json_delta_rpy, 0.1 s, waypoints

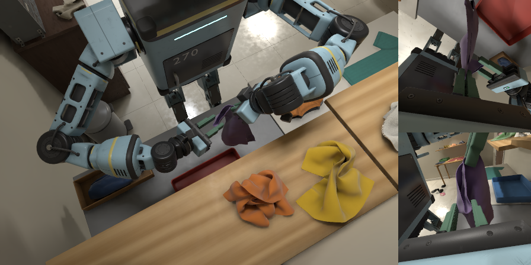R 326 -67 311, -21 94 -26, 98 22 1, 30. L 344 -8 385, -46 -21 -87, 41 -91 0, 3. Base. Camera 610 -234 1045, -35 13 -93, 47 88 -6

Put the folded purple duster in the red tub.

{"right": {"position": {"x": 0.6, "y": 0.3, "z": -0.1}, "grip": 0.22}, "left": {"position": {"x": 0.2, "y": 0.3, "z": 0.2}}, "base": {"forward": -0.4, "left": 0.0, "turn_left": 0.0}}
